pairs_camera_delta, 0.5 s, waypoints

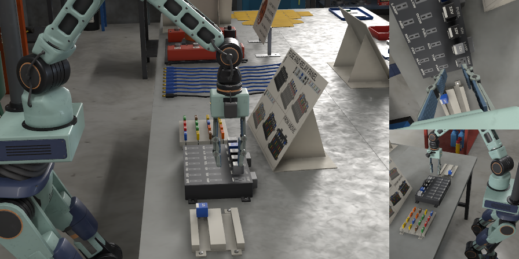R 91 73 1617, 2 93 36, 100 -3 2, 44. Base. Camera 1558, -3 -93 -36

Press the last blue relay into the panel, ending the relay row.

position x=-73 y=+79 z=-118 rotation rx=-0.1 ry=-0.1 rz=+0.1 | base forward=+0 left=+0 turn_left=+0.0
